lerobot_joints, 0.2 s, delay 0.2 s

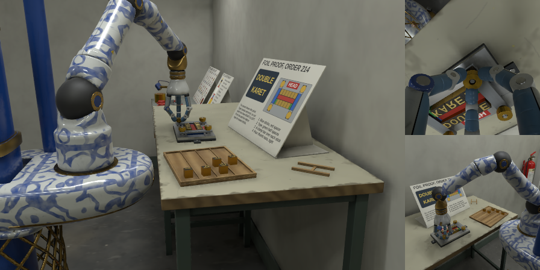R joints -61 38 -4 85 3 58 33, 335 448 51, -1 -1 -100, 92 40 -1, 19, tips 0 -17 146, 16 8 146, -16 8 146. Torso joints 506. Base. Camera 236 -938 359, 13 96 -26, 99 -14 -2
{"j1.pos": -60.9, "j2.pos": 38.3, "j3.pos": -3.8, "j4.pos": 84.8, "j5.pos": 3.1, "j6.pos": 57.5, "j7.pos": 32.9, "grip.pos": 14, "thumb_x.pos": 0.0, "thumb_y.pos": -17.2, "thumb_z.pos": 146.3, "index_x.pos": 16.0, "index_y.pos": 7.7, "index_z.pos": 145.7, "middle_x.pos": -16.2, "middle_y.pos": 8.2, "middle_z.pos": 146.1, "t1.pos": 505.7, "forward.pos": 0.0, "left.pos": 0.0, "turn_left.pos": 0.0}

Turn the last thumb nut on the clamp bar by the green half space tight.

{"j1.pos": -69.3, "j2.pos": 39.2, "j3.pos": -16.6, "j4.pos": 84.8, "j5.pos": 12.4, "j6.pos": 57.9, "j7.pos": 82.0, "grip.pos": 3, "thumb_x.pos": 0.0, "thumb_y.pos": -5.8, "thumb_z.pos": 141.2, "index_x.pos": 2.5, "index_y.pos": 5.6, "index_z.pos": 139.8, "middle_x.pos": -2.9, "middle_y.pos": 1.6, "middle_z.pos": 139.0, "t1.pos": 506.3, "forward.pos": 0.0, "left.pos": 0.0, "turn_left.pos": 0.0}
